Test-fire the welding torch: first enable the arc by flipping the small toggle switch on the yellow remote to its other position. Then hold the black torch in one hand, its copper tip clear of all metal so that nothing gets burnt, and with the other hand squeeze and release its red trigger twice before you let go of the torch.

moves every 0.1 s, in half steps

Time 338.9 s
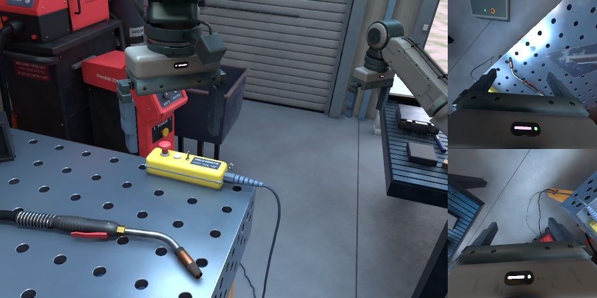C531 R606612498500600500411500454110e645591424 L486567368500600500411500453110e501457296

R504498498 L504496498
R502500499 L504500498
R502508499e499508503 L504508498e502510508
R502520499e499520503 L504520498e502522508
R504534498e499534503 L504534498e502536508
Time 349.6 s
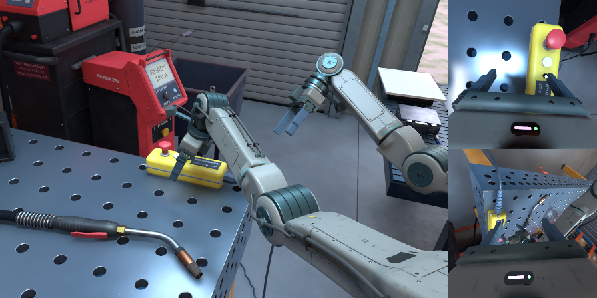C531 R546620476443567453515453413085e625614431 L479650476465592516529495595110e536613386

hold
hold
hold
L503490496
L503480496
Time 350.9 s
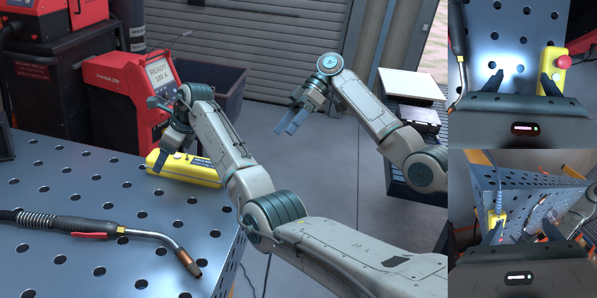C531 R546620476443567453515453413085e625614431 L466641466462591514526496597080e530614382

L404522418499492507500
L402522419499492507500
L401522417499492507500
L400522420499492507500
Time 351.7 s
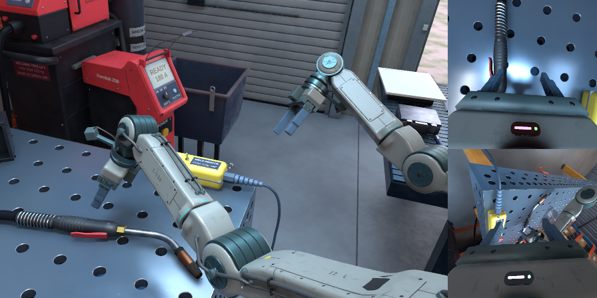C531 R545620476443567453515453413085e625614431 L432650439454588509517499599080e514623366

L415518428499492507500
L427514438498492505500
L445510451
L463506465499496503500
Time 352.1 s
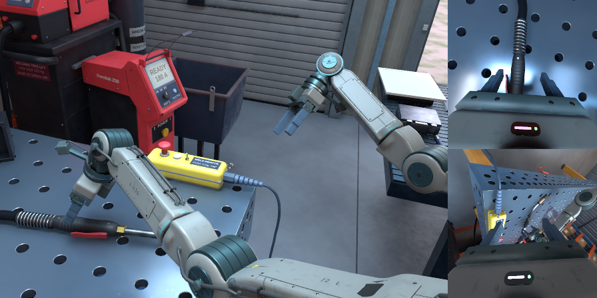C531 R545620476443567453515453413085e625614431 L420654429452587506513500599080e507622360

L481500480
hold
L500496496
hold
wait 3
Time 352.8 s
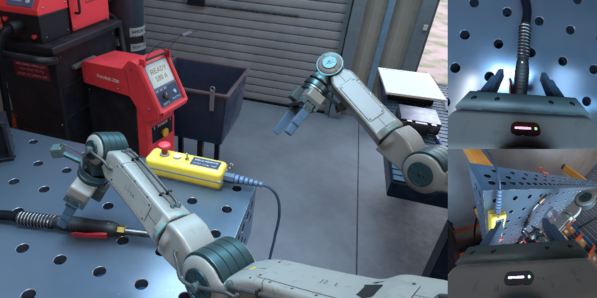C531 R545620476443567453515453413085e625614431 L418654428451587506513500599080e506622359

L504494500
L505494502
hold
hold
hold
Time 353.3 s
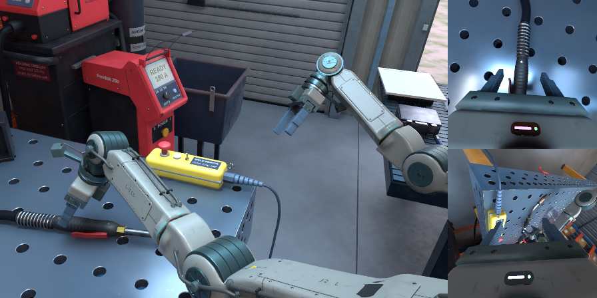C531 R545620476443567453515453413085e625614431 L418654428451587506513500599080e506622359

L499500498
L496508500
L489518501
L483528502
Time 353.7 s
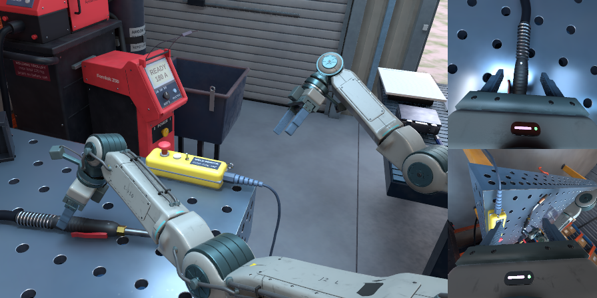C531 R545620476443567453515453413085e625614431 L417655428451587506513500599080e506621359

L479536502
L478542500
L480536501
L487530500
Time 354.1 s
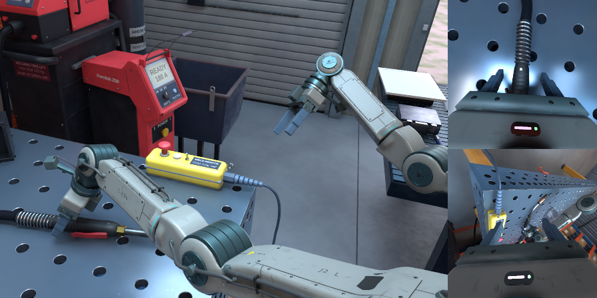C531 R545620476443568453515453413085e625614431 L412663429451587506513500599080e504615361

L493516499
L498510496
hold
L504498496
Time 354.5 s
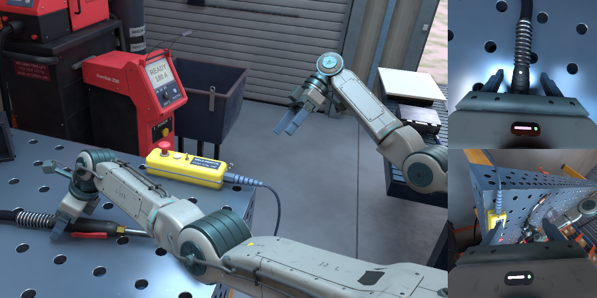C531 R545620476443567453515453413085e625614431 L411666429451587506513500599080e504611363

hold
L507496496500500500460
L507496496500500500460
L505496497500500500460
L504494496
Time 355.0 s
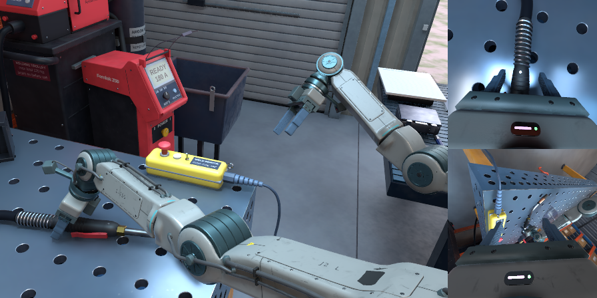C531 R545620476443567453515453413085e625614431 L411666429451587506513500599061e504611363

L504494496501500502460
L506494495501500502460
L507496496500500500460
L505496497500500500500
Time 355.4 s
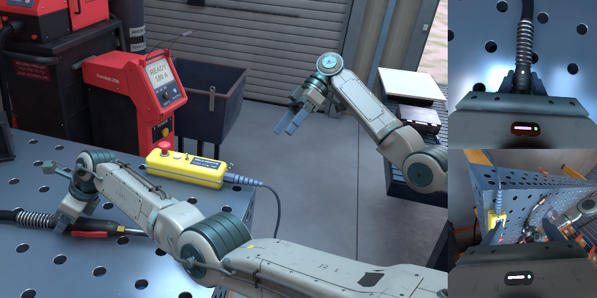C531 R545620476443568453515453413085e625614431 L411666429451587506512500599036e504612362

hold
hold
hold
hold
L509488500
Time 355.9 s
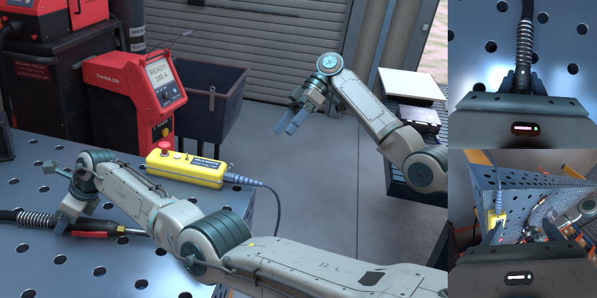C531 R545620476443567453515453413085e625614431 L411666429451587506512501599037e504611363

L513480500501498497500
L521462503502496495500
L531444505504494494500
L545428509505492491500
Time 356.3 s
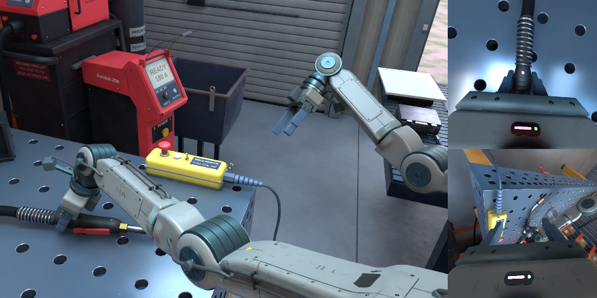C531 R545620476443568453515453413085e625614431 L413663429453588505509499600037e504613362

L558418514505492488500
L577418520505492487500
L593424526505492487500
L609436531505492487500
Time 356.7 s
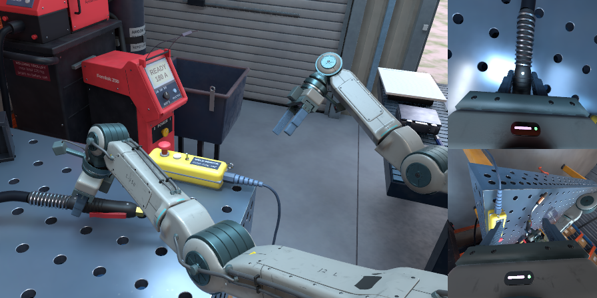C531 R545620476443568453515453413085e625614431 L423653433459591504502496600037e507617363

L620442535505492487500
L630450538505492487500
R507494496 L635452538505492487500
R501498493 L638456541505492487500
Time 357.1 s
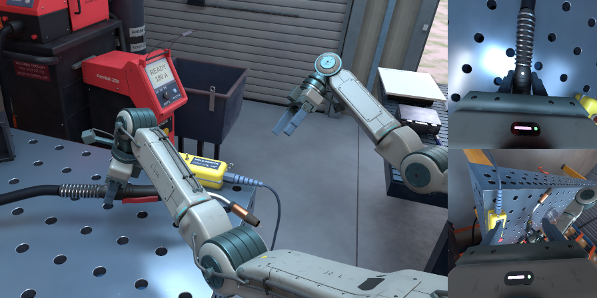C531 R545620476443568453515453413085e625614431 L442647438465594504495494600037e513622366

R493502490 L639462538503494487500
R477510480 L641468542505494487500
R463516474 L639476538505494487500
R447522464 L639480538505494487500
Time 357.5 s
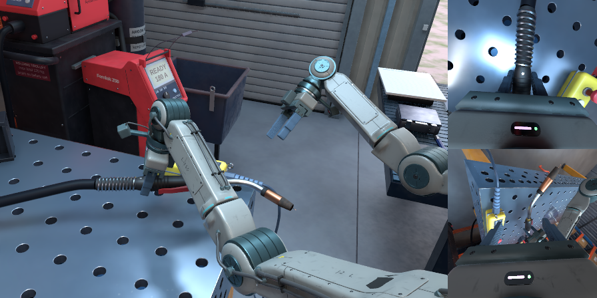C531 R539623474443568453515452413085e623614429 L462646445471595504489492599037e522627371

R436526460 L639482538503494487500
R430530458 L638482539503492487500
R430530457 L638482539503492487500
R435528458 L627482536504494489500
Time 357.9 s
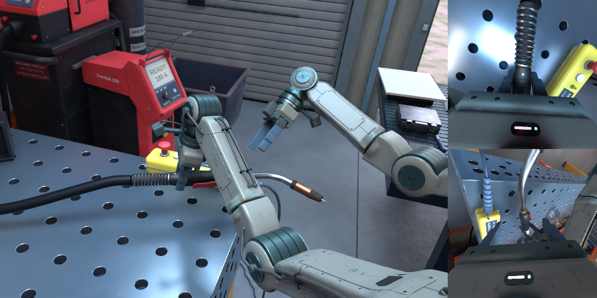C531 R527629467443568453515452413085e617612425 L482646451476597504484492598037e533630375

R446524462 L613482529504494489500
R458516469 L591482522
R473510477 L568482516
R488502486 L545482509502498495500
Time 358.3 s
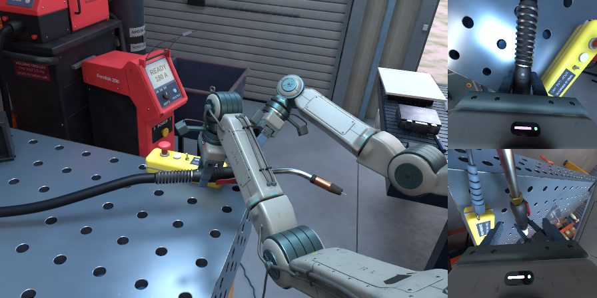C531 R519633463443568453515452413085e612609422 L495645455479598505482491598037e542632378

R500498491
hold
hold
hold
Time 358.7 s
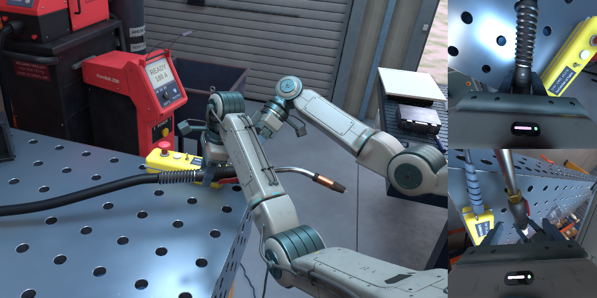C531 R518633462443568453515453413085e612609422 L496645455480598505481491598037e543632379

hold
hold
hold
R512492496
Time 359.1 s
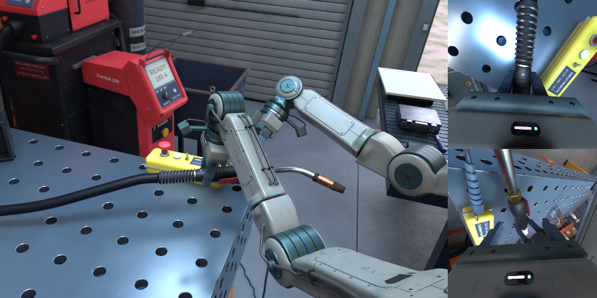C531 R518633462443568453515453413085e612609422 L496645455480598505481491598037e543632379

R513492496
R513492496
hold
hold
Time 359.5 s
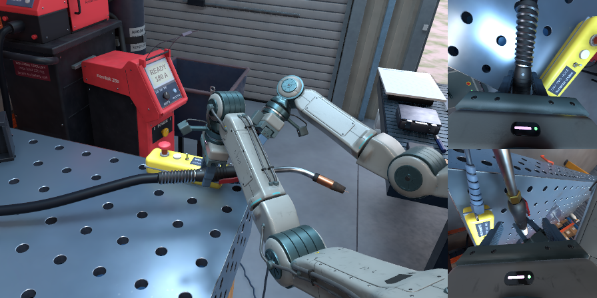C531 R519632462443568453515453413085e612610422 L496645455480598505481491598037e543632379

hold
hold
hold
hold
R504498494498500501495
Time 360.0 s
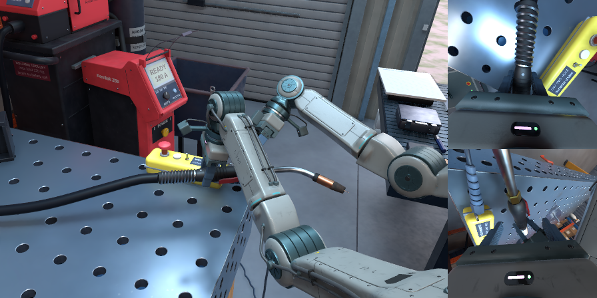C531 R519633462443568453515453413085e612610422 L496645455480598505481491598037e543632379

R500502491499500503500
R494510487
R488518481
R482526478502500504500
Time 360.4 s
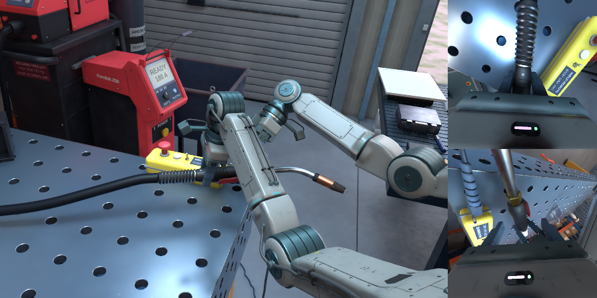C531 R517635461443567453516452414080e612610421 L496645455480598505481491598037e543632379

R476530474500500504500
R475532472500500504500
R478528473
R484524477
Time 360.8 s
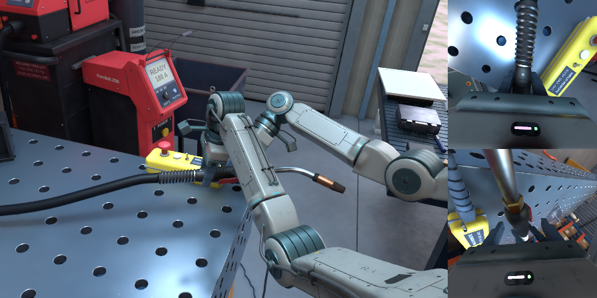C531 R512641457441566452517452414080e610610419 L496645455480598505481491598037e543632379

R488516481501502502500
R495508485
R498504487
R503498492501500502500
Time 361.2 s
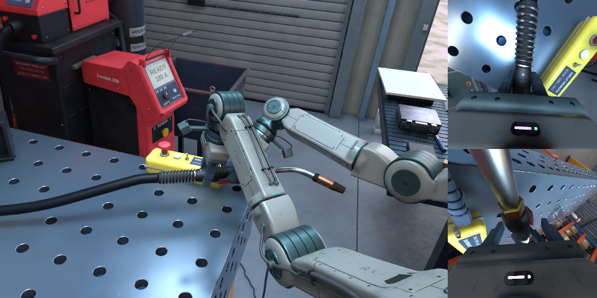C531 R509644455441566453516453413080e609610418 L496645455480598505481491598037e543632379

hold
hold
R509494496501500502460
R509494496500500500460
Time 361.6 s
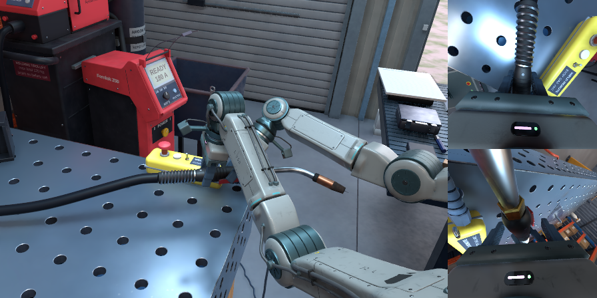C531 R509644455441565453516453413080e609610418 L496645455480598505481491598037e543632379

R511494495500500500460
hold
R508494494501500502460
R508494494501500502460
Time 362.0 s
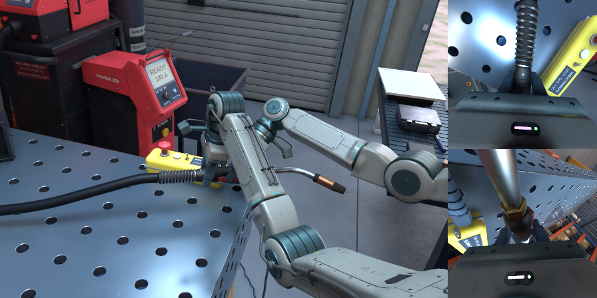C531 R509644455441565453516453413044e609610418 L496645455480598505482491598037e543632379

R507492492500500500490
R508492494500500500490
R508492494500500500490
hold
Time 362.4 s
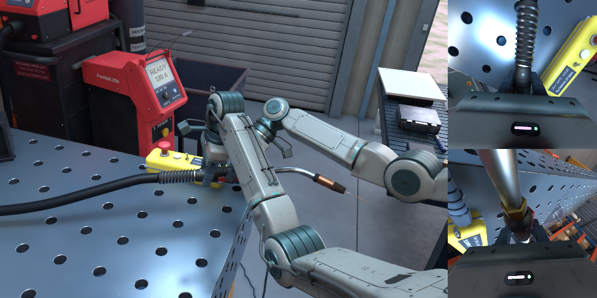C531 R509644455441565453516453413044e609610418 L496645455480598505482491598037e542632379

R508494494501500502529
hold
hold
hold
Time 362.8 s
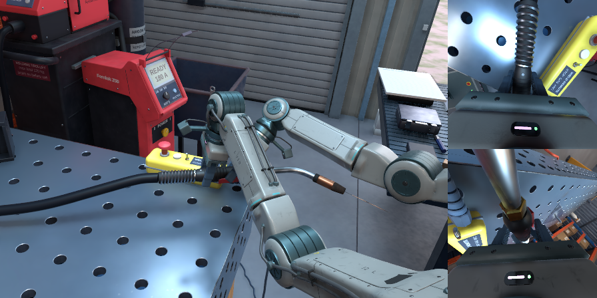C531 R509644455441565453517453413052e609610418 L496645455480598506482491598037e543632379

R508492494500500500500
hold
R508492494500500500460
R508494494500500500460
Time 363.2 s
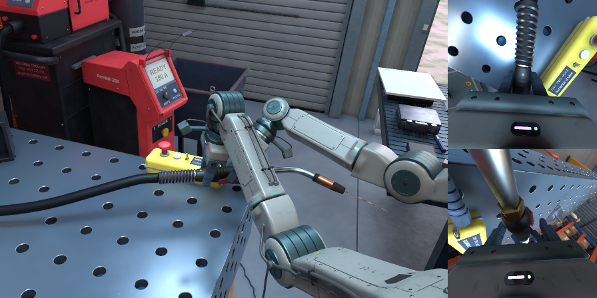C531 R509644455441565453516453413073e609610418 L496645455480598505481491598037e543632379

R509494496501500502460
hold
R509494496501500502460
R508492494500500500460
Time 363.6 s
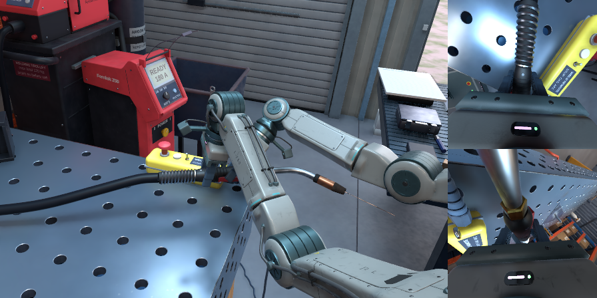C531 R509644455440565453516453413044e609610418 L496645455480598506482491598037e543632379

R508492494500500500528 L511482499500498500500
hold
hold
hold
